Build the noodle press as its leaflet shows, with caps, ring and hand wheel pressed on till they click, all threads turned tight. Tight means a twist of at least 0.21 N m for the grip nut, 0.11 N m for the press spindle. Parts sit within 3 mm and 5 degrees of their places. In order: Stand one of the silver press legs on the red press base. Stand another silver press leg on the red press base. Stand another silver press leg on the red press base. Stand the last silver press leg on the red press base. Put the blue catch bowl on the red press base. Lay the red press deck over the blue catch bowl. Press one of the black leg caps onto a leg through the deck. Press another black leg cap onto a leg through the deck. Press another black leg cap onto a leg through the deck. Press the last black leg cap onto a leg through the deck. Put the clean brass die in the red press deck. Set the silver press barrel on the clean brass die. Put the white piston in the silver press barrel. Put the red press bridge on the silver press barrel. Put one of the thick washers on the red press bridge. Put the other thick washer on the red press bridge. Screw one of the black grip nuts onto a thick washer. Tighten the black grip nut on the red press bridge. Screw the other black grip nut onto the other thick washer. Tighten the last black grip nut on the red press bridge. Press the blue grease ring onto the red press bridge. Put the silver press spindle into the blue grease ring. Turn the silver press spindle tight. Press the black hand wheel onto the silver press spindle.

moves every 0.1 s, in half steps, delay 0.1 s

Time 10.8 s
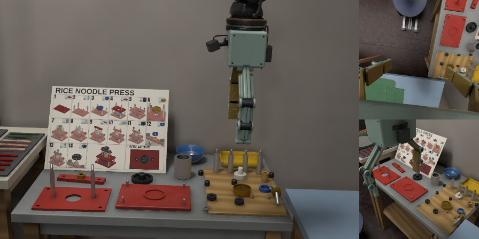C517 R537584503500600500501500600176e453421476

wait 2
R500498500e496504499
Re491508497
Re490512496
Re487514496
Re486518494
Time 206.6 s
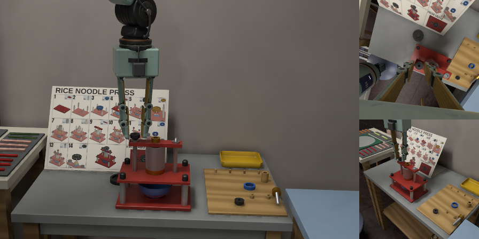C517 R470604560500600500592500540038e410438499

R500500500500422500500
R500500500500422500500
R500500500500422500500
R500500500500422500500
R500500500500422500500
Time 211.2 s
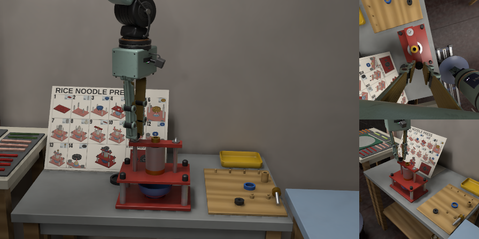C517 R470604560500600500446500416027e410438498

R500502500500580500500
R500502500500580500500
R500502500500578500500
R500502500500578500500
R500502500500578500500
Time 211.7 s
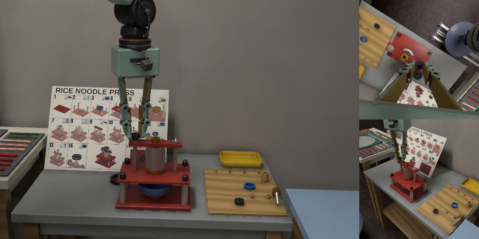C517 R470604560500600500403500476027e410438499

R500502500500578500500
R500502500500580500500
R500502500500580500500
R500502500500578500500
R500502500500578500500
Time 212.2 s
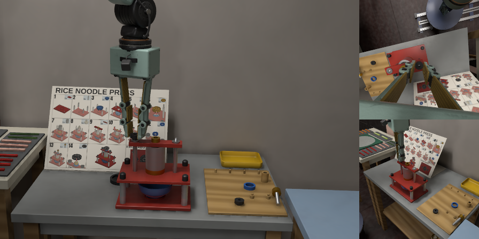C517 R470604560500600500413500550027e410438499

R500502500500580500500
R500502500500578500500
R500502500500578500500
R500502500500578500500
R500502500500578500500
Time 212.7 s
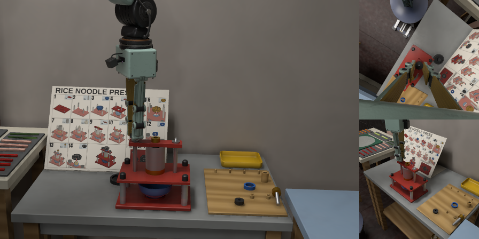C517 R470604560500600500471500596027e410438499

R500502500500578500500
R500502500500580500500
R500502500500580500500
R500502500500578500500
R500502500500578500500
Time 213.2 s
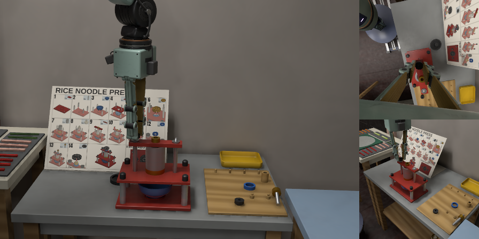C517 R470604560500600500545500589027e410438499

R500502500500578500500
R500502500500578500500
R500502500500580500500
R500502500500580500500
R500502500500578500500
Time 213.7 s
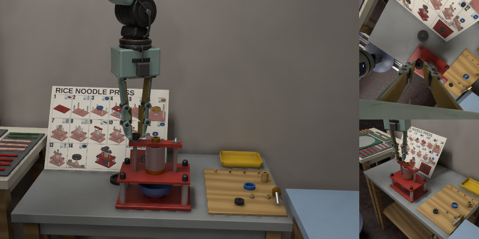C517 R470604560500600500595500533027e410438499

R500502500500578500500
R500502500500578500500
R500502500500578500500
R500502500500574500500
R500502500500546500500
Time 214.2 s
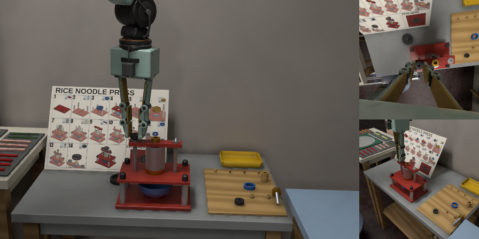C517 R470604560500600500592500460027e410438499

hold
hold
hold
R500502500500500500510
hold
R500500500
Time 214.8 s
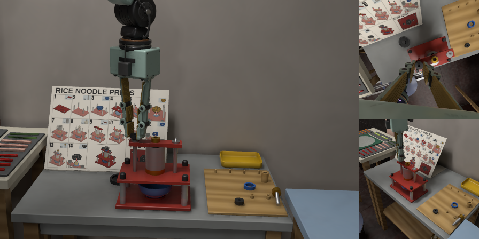C517 R470604560500600500589500453033e410438499

R500500500500498500500
R500500500500488500500
R500500500500472500500
R500500500500452500500
R500500500500434500500
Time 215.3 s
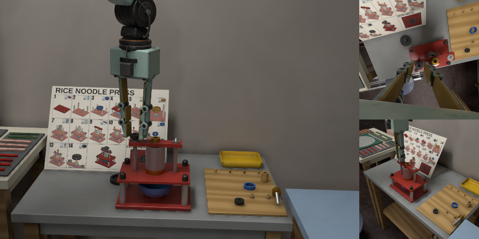C517 R470604560500600500596500473038e410438499

R500500500500424500500
R500500500500420500500
R500500500500420500500
R500500500500422500500
R500500500500422500500
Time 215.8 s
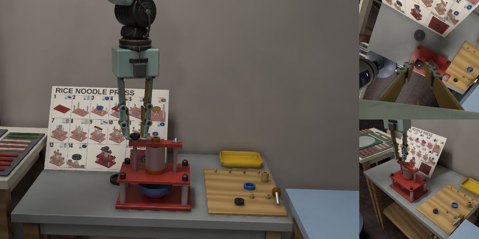C517 R470604560500600500589500546038e410438499

R500500500500420500500
R500500500500420500500
R500500500500422500500
R500500500500422500500
R500500500500422500500
